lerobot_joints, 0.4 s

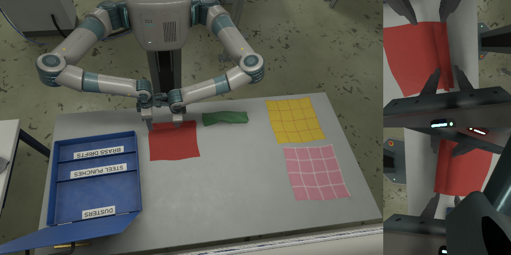R joints 103 28 -111 119 87 -72 0, 527 -97 975, 9 0 -100, 100 -1 9, 48. L joints 97 20 -109 108 99 -73 -6, 506 41 943, -13 0 -99, -99 0 13, 47. Torso joints 750. Base. Camera 1105 12 2045, -45 8 -89, 11 99 4
{"right_j1.pos": 102.5, "right_j2.pos": 28.1, "right_j3.pos": -110.9, "right_j4.pos": 118.8, "right_j5.pos": 86.8, "right_j6.pos": -71.9, "right_j7.pos": 0.5, "right_grip.pos": 37, "left_j1.pos": 97.1, "left_j2.pos": 20.1, "left_j3.pos": -109.5, "left_j4.pos": 107.7, "left_j5.pos": 99.1, "left_j6.pos": -72.6, "left_j7.pos": -6.2, "left_grip.pos": 36, "t1.pos": 750.2, "forward.pos": 0.0, "left.pos": 0.0, "turn_left.pos": 0.0}

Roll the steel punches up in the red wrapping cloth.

{"right_j1.pos": 103.4, "right_j2.pos": 28.9, "right_j3.pos": -112.8, "right_j4.pos": 127.3, "right_j5.pos": 73.8, "right_j6.pos": -72.2, "right_j7.pos": 11.2, "right_grip.pos": 39, "left_j1.pos": 98.3, "left_j2.pos": 18.4, "left_j3.pos": -111.0, "left_j4.pos": 114.3, "left_j5.pos": 89.9, "left_j6.pos": -70.1, "left_j7.pos": 4.3, "left_grip.pos": 36, "t1.pos": 753.6, "forward.pos": 0.0, "left.pos": 0.0, "turn_left.pos": 0.0}
